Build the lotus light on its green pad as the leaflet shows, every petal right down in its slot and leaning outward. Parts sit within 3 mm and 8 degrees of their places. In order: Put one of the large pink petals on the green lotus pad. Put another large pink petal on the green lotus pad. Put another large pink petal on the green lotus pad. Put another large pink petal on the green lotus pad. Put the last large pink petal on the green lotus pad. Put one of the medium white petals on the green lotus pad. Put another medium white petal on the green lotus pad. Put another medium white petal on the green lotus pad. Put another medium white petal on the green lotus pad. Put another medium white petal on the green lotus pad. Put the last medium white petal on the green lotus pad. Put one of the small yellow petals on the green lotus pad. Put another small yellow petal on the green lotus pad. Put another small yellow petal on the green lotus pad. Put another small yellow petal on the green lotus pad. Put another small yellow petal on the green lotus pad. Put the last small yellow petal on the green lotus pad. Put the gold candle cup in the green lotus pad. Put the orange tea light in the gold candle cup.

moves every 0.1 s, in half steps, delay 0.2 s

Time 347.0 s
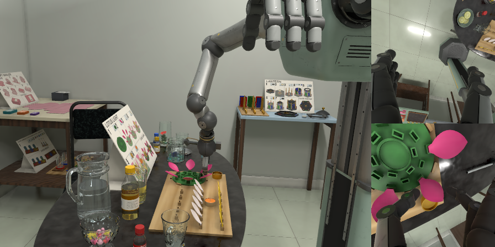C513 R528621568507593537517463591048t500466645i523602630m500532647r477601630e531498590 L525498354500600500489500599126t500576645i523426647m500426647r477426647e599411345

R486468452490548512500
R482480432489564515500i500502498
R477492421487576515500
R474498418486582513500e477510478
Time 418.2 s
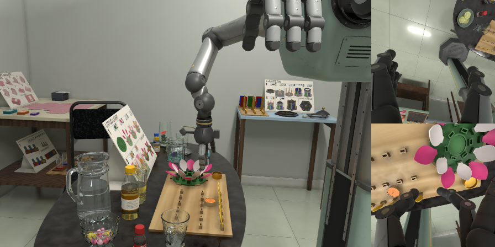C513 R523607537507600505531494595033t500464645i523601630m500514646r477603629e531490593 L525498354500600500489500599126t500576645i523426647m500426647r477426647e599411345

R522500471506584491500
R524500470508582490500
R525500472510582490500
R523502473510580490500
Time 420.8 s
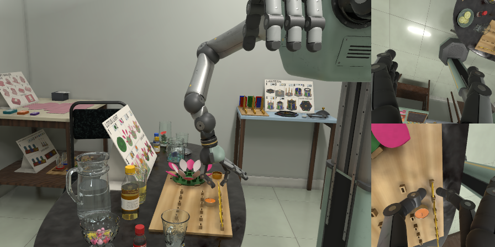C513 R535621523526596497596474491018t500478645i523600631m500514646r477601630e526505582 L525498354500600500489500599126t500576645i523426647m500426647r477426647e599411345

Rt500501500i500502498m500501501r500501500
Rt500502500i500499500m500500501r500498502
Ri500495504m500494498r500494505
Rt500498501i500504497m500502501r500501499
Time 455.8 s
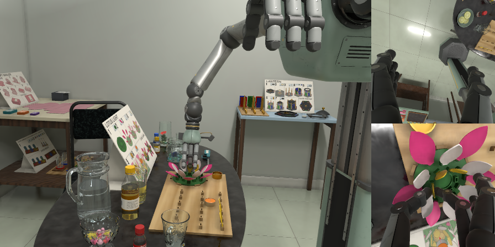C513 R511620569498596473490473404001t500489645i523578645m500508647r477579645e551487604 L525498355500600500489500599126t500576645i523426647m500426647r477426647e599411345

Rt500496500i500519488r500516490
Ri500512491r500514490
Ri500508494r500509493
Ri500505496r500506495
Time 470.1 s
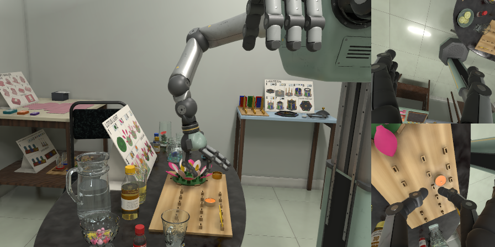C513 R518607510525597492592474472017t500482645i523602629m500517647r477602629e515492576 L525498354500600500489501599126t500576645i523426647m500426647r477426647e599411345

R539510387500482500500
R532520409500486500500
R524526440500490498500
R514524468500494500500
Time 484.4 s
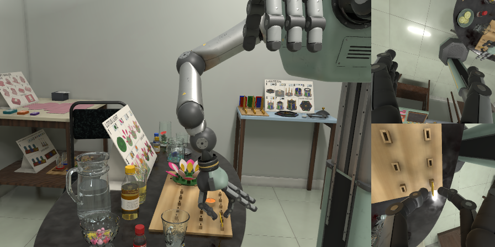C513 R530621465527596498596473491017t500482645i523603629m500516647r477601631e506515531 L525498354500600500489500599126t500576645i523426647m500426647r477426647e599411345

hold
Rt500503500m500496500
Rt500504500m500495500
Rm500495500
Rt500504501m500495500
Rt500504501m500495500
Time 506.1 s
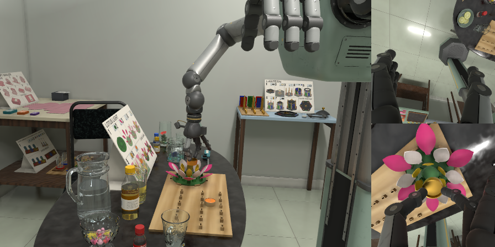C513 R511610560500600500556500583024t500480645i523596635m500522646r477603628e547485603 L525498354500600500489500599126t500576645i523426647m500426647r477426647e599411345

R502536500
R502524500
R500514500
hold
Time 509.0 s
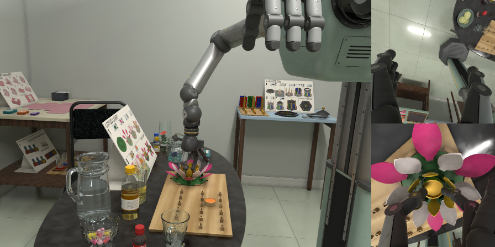C513 R510621560500600500557500582024t500480645i523597634m500522646r477603628e541492599 L525498355500600500489500599126t500576645i523426647m500426647r477426647e599411345

R510462471500490500500t500496500i500501499
R518476441500480500500t500495500i500504496
R524490413500470500500m500500501e458512474
R533498387500460500500i500507494e438524458
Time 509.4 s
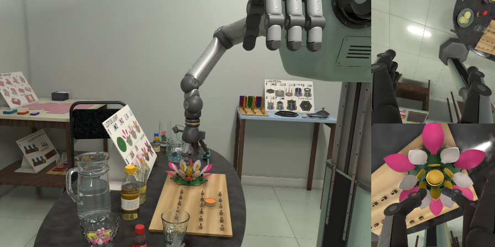C513 R511612557500600499553501585027t500479645i523596635m500523646r477603628e543488601 L525498355500600500489500599126t500576645i523426647m500426647r477426647e599411345

R538500371500454500500i500506495e426536440
R542500369502452500500i500506495e419542425
R540502371502454502500r500499501e418546411
R535512386500460500500e430546409
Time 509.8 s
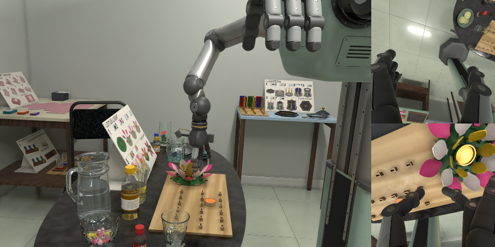C513 R517611534500600499527501596031t500475645i523600632m500524647r477603628e532493592 L525498355500600500489500599126t500576645i523426647m500426647r477426647e599411345

R530522408500466500500
R520528439500476500500
R513528467500486500500
R507520486
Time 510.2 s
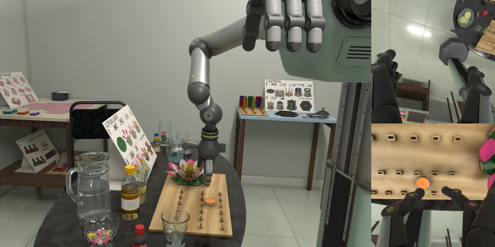C513 R524613509500600500497500600031t500475645i523602629m500524647r477603629e516503574 L525498354500600500489500599126t500576645i523426647m500426647r477426647e599411345

R502512498
R500506502
hold
hold
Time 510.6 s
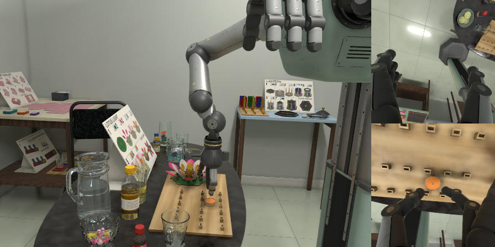C513 R526618504500600500490500600031t500475645i523602629m500524647r477602629e515507568 L525498354500600500489500599126t500576645i523426647m500426647r477426647e599411345

R505514503
R507528505
R505530503
R502524502
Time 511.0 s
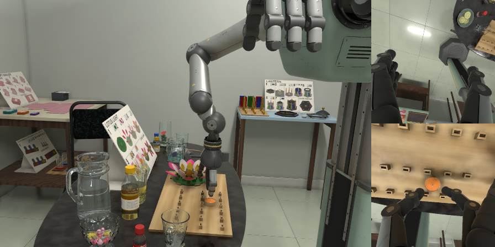C513 R526620505500600500490500600031t500475645i523602629m500524647r477602629e515507568 L525498354500600500489500599126t500576645i523426647m500426647r477426647e599411345

R502518502
R500512502
hold
R502502500
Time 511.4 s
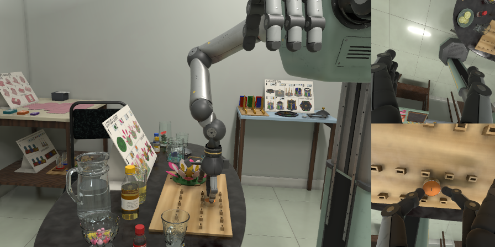C513 R527625505500600500491500600031t500475645i523602629m500524647r477602629e516510567 L525498354500600500489500599126t500576645i523426647m500426647r477426647e599411345

hold
hold
Rt500499501
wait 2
R501500504
hold
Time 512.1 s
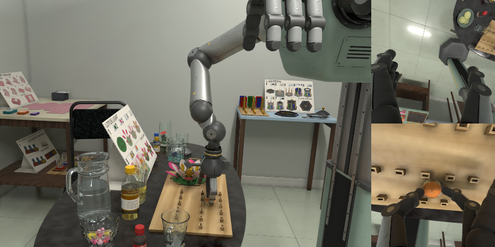C513 R527626505500600500491500600032t500474645i523602629m500524647r477602629e516511567 L525498354500600500489500599126t500576645i523426647m500426647r477426647e599411345

hold
R502500502
hold
Rt500501500m500496500
Rm500494500
hold
Rm500494500
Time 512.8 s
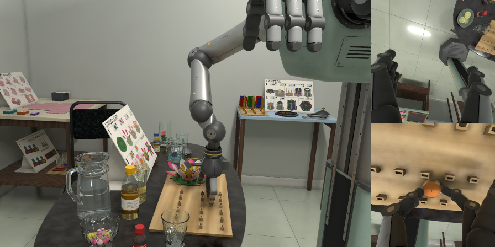C513 R527626505500600500491500600032t500474645i523602629m500523647r477602629e516511567 L525498354500600500489500599126t500576645i523426647m500426647r477426647e599411345

Rt500504499m500496498
Rt500508498i500498502m500491497r500497503
Rt500507498i500496503m500491496r500495504
Rt500508498i500495504m500491497r500494505
Ri500495504m500491497r500495504
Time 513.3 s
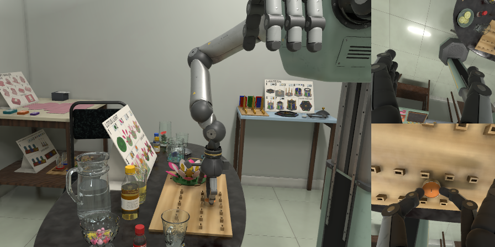C513 R527626505500600500491500600025t500475645i523602630m500518646r477602630e516511567 L525498354500600500489500599126t500576645i523426647m500426647r477426647e599411345

Rt500505499i500494505m500490497r500494505
Rt500506498i500494505m500489496r500494505
Ri500503497r500503497
Ri500502498r500502498
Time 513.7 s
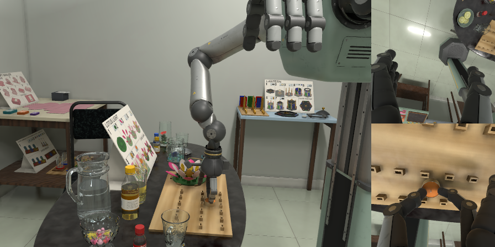C513 R527626505500600500490500600019t500479644i523597634m500516646r477596635e516511567 L525498354500600500489500599126t500576645i523426647m500426647r477426647e599411345

Ri500502498r500502498
Ri500502498r500502498
Ri500502498r500502498
Ri500502498r500502498
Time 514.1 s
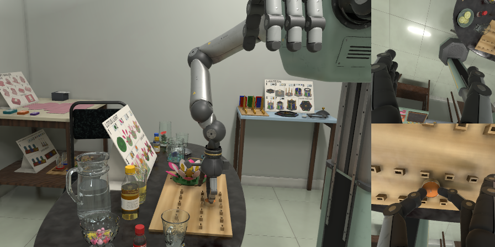C513 R527626505500600500490500600019t500479644i523593637m500516646r477593637e516511567 L525498354500600500489500599126t500576645i523426647m500426647r477426647e599411345

hold
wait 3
R500496502
R500490502
R500482508500502500500
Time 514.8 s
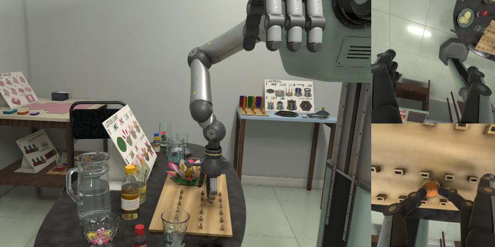C513 R527626505500600500490500600019t500479644i523590639m500516646r477589640e516511567 L525498354500600500489500599126t500576645i523426647m500426647r477426647e599411345

R496470519500508500500
R487452546498516500500
R481436574498524500500
R473430604500536500500
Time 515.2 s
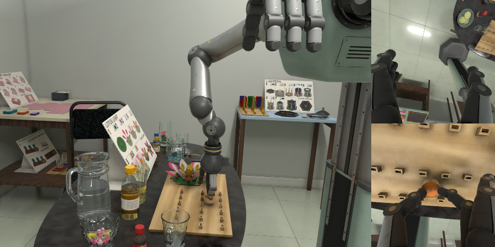C513 R526622507500600500493500600019t500479644i523590639m500516646r477589640e517508570 L525498354500600500489500599126t500576645i523426647m500426647r477426647e599411345

R467436624500544500500
R465456632500546498500
R463476633500546498500e580444571
R465494622500542500500e565460547
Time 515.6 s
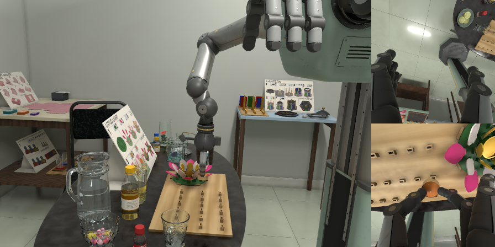C513 R520608528500600500519500598019t500479644i523590639m500516646r477589640e529494590 L525498354500600500489500599126t500576645i523426647m500426647r477426647e599411345

R471510604500536500500
R479530576500526500500
R488544550500516502500
R495542524502508502500
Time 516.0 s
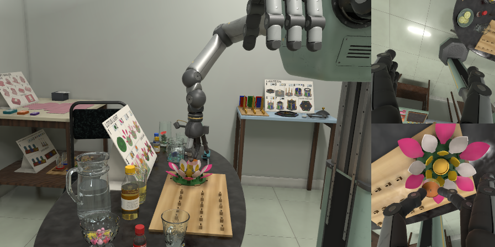C513 R512606554501600499548501587019t500479644i523590639m500516646r477589640e544485602 L525498355500600500489500599126t500576645i523426647m500426647r477426647e599411345

R499532506
R502522498500500500500
R502514500
R504506499
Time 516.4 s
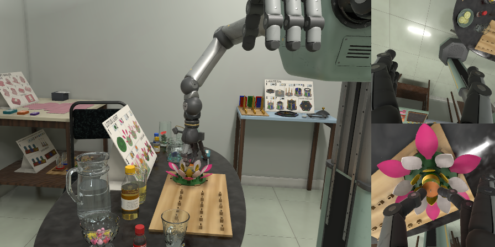C513 R510615561500600500555500583019t500479644i523590639m500516646r477589640e543488601 L525498355500600500489500599126t500576645i523426647m500426647r477426647e599411345

hold
hold
hold
hold
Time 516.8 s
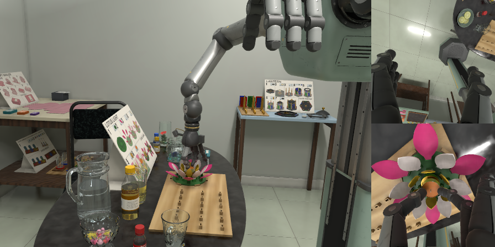C513 R510617561500600499555500583019t500479644i523590639m500516646r477589640e543489600 L525498355500600500489500599126t500576645i523426647m500426647r477426647e599411345

hold
R500498498
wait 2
R502498500
hold
R502500500502500500500
R501504496509502494500
R499506494516504488500
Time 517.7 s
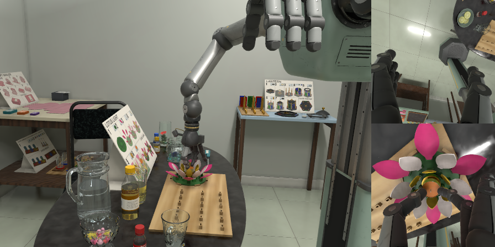C513 R510617561500600499555500583019t500479644i523590639m500516646r477589640e543489600 L525498354500600500489500599126t500576645i523426647m500426647r477426647e599411345

R497506495512502491500
R502506498505500497500
R504504499
R502502498
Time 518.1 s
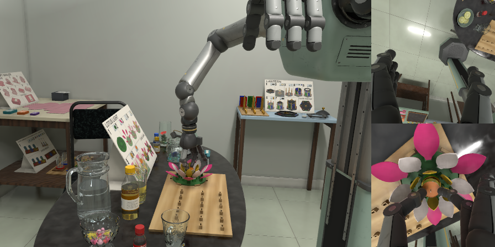C513 R509619560506600507556491582019t500479644i523590639m500516646r477589640e536492596 L525498354500600500489500599126t500576645i523426647m500426647r477426647e599411345

R502504498
R502504500
R503506503495500505500
R505508505488500509500
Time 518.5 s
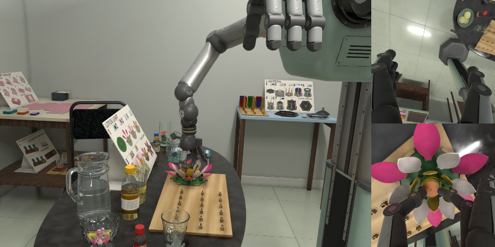C513 R510620560506600508556490582019t500479644i523590639m500516646r477589640e535493595 L525498355500600500489500599126t500576645i523426647m500426647r477426647e599411345

R507506505488500509500
R505502505491500506500
hold
R500500500498500502500
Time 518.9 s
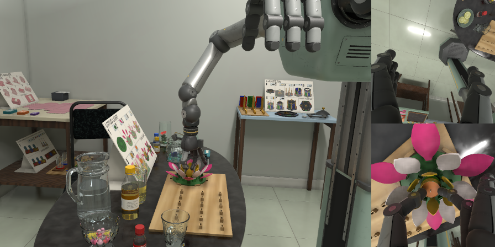C513 R510622561502600501557498582019t500479644i523590639m500516646r477589640e540492598 L525498354500600500489500599126t500576645i523426647m500426647r477426647e599411345

hold
hold
Rt500505498i500502499m500492497r500502499
Rt500502499i500501500m500497499r500501500
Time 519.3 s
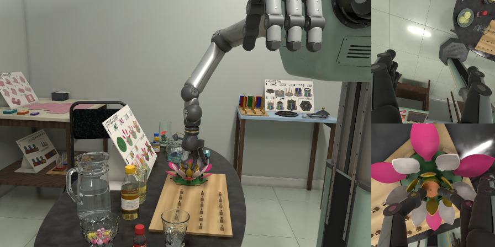C513 R510622561500600499557501583019t500479644i523590639m500516646r477589640e541492599 L525498354500600500489500599126t500576645i523426647m500426647r477426647e599411345

Rt500499500m500501500
hold
Rt500498500m500502500
hold
R502498500i500501499r500501499
R502494500
R502486500
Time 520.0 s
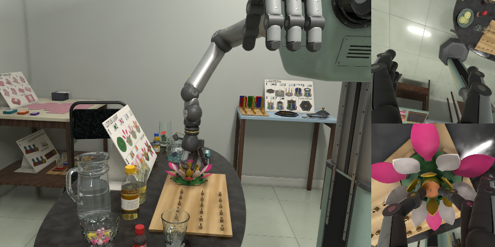C513 R510622561500600499556501583021t500478644i523589640m500517646r477588641e541492599 L525498354500600500489500599126t500576645i523426647m500426647r477426647e599411345

R502474500i500507495m500503500r500507496
R502464500t500500501i500512491m500504501r500512492
R502454502i500511492r500510493
R502444500r500512491
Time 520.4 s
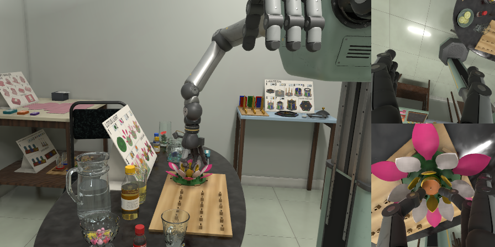C513 R510619561500600499556501583023t500477644i523586642m500518646r477585642e542490600 L525498355500600500489500599126t500576645i523426647m500426647r477426647e599411345

R502436500i500511491r500509493
R502434500
R502440500i500507494
R502448500i500503497r500502498
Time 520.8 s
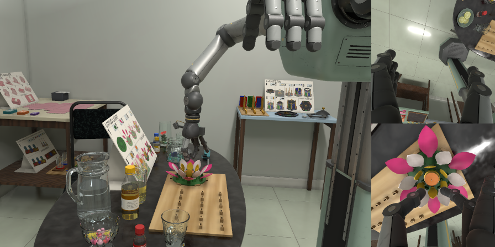C513 R510607561500600499557501583026t500477645i523595635m500521647r477599633e547485603 L525498355500600500489500599126t500576645i523426647m500426647r477426647e599411345

R502460500
R502474500
R502488500r500503497
hold
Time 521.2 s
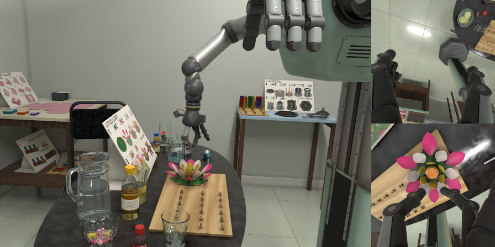C513 R510596561500600499556501583026t500477645i523602630m500521647r477600631e552481606 L525498354500600500489500599126t500576645i523426647m500426647r477426647e599411345

R502498500
hold
hold
hold
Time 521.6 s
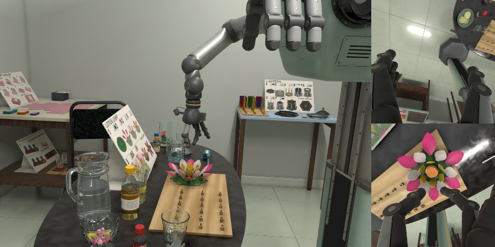C513 R510594561500600499557501583026t500477645i523602629m500521647r477600631e552480606 L525498355500600500489500599126t500576645i523426647m500426647r477426647e599411345

hold
hold
hold
hold
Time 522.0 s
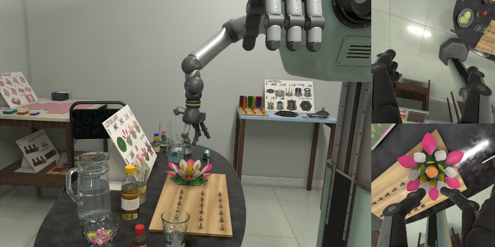C513 R510594561500600499556501583026t500477645i523602629m500521647r477600631e552480606 L525498354500600500489500599126t500576645i523426647m500426647r477426647e599411345

hold
hold
hold
hold
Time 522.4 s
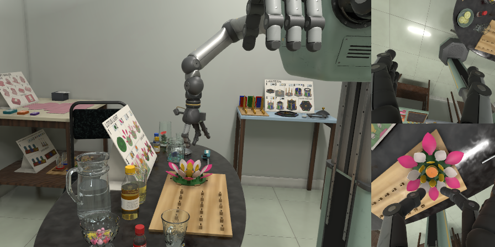C513 R510594561500600499556501583026t500477645i523602629m500521647r477600631e552480606 L525498354500600500489500599126t500576645i523426647m500426647r477426647e599411345

done
